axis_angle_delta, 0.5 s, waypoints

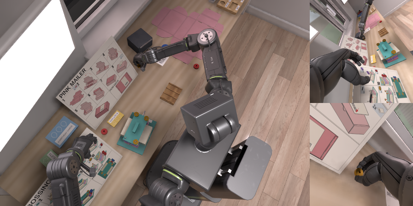R 567 -338 35, 0 0 -100, 99 -13 0, 16, tips 12 24 104, 21 54 105, 4 51 105, -8 34 48, -18 34 44. L 402 220 324, 0 0 -100, -38 92 0, 40, tips 12 -13 104, 20 -66 105, 6 -66 105, -8 -34 55, -18 -33 50. Base. Camera 123 236 1178, 19 -34 -92, -85 -53 2

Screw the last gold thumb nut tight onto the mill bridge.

right position: -7.5 8.2 10.0; rotation: 0.02 0.01 1.00 20.9; gripper: 0.1; thumb: 0.3 2.4 -1.0; index: -0.2 -1.4 -0.5; middle: 0.0 -1.2 -0.5; ring: 0.0 0.2 -0.2; little: 0.0 0.0 0.0
left position: 0.0 0.1 0.0; rotation: -0.93 -0.35 0.04 0.1; gripper: 4.0; thumb: 0.0 0.1 0.0; index: 0.0 0.0 0.0; middle: 0.0 0.0 0.0; ring: 0.0 0.0 0.0; little: 0.0 0.0 0.0
base: 0.0 0.0 0.0
